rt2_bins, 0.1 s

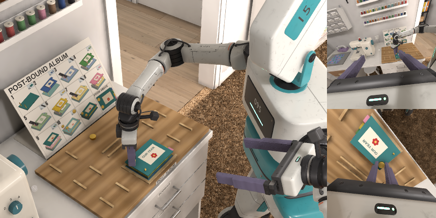R 492 -200 67, 0 0 -100, 20 98 0, 24. L 296 230 481, 66 -66 -37, -72 -69 -6, 128. Base. Camera 609 899 1279, -15 -73 -66, -98 21 -1

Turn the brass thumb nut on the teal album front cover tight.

0 128 128 128 126 128 91 232 128 128 128 128 128 128 0 128 128 128
